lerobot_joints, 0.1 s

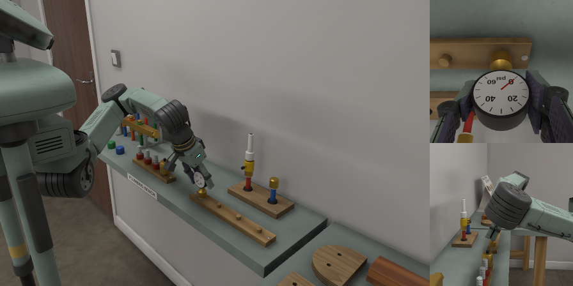R joints -40 107 65 139 86 97 82, 557 -169 77, 42 -3 -91, 7 100 0, 54. Torso joints 592. Camera -35 -783 542, 67 64 -37, 69 -72 1
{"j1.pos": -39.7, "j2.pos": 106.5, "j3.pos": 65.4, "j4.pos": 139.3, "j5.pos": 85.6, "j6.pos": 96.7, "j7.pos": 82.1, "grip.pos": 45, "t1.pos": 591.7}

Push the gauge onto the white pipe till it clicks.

{"j1.pos": -39.8, "j2.pos": 106.7, "j3.pos": 65.0, "j4.pos": 139.1, "j5.pos": 85.2, "j6.pos": 96.9, "j7.pos": 82.3, "grip.pos": 37, "t1.pos": 591.7}
